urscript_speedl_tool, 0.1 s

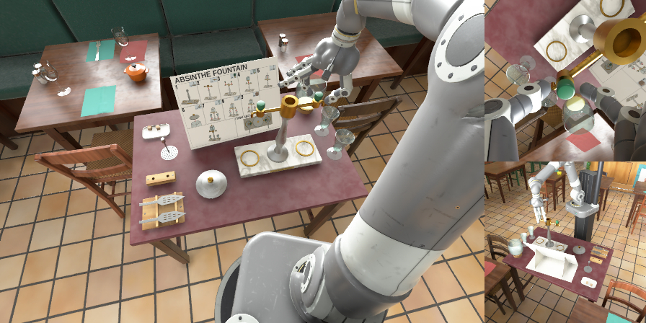R 237 506 543, -3 100 3, -86 -4 51, 39, tips 0 -32 176, 30 116 164, 0 30 178, -30 115 165. Base. Camera 1585, 0 86 51, 100 0 0

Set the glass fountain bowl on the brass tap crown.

speedl(in_tool([0.008, -0.002, -0.049, 0.00, 0.00, 0.00]), a=5)
rq_move(188)
set_thumb([0.000, 0.000, 0.000])
set_index([0.000, 0.024, -0.023])
set_middle([0.000, 0.000, 0.000])
set_ring([0.000, 0.033, -0.022])
set_base([0.000, 0.000, 0.00])
